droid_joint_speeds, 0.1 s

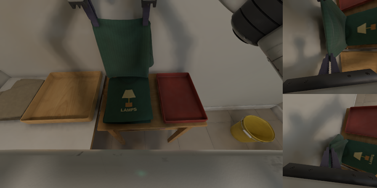R joints 101 -1 -74 46 -111 90 131, 671 -16 1161, 43 3 -90, -90 -6 -44, 8. L joints 113 29 -98 69 -90 81 -46, 658 202 1161, 44 2 -90, -90 -6 -44, 7. Torso joints 403. Base. Head 0 56. Camera 141 0 1360, 56 0 -83, 0 -100 0

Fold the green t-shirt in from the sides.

[-0.08, 0.01, 0.02, 0.04, -0.07, -0.03, 0.01, 0.94, -0.04, -0.06, -0.05, -0.03, -0.06, -0.02, 0.01, 0.94, 0.001, 0.000, 0.000, 0.00, 0.00, 0.00]
